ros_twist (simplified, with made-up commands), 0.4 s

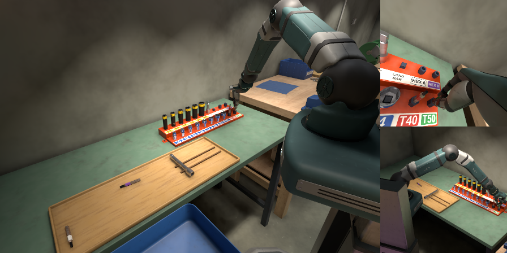R 465 -534 67, 1 0 -100, 58 -82 0, 0, tips 16 35 125, 17 55 126, 7 45 63. Base. Camera 147 557 554, 44 -75 -49, -87 -49 -3

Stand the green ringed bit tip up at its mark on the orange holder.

twist: {linear: {x: 0.000, y: 0.000, z: 0.000}, angular: {x: 0.00, y: 0.00, z: 0.00}}
gripper: {position: 0.004}
thumb: {thumb_x: -0.004, thumb_y: -0.041, thumb_z: 0.008}
index: {index_x: -0.004, index_y: 0.039, index_z: 0.010}
middle: {middle_x: 0.000, middle_y: 0.000, middle_z: 0.000}
cmd_vel: {linear: {x: 0.000, y: 0.000}, angular: {z: 0.000}}
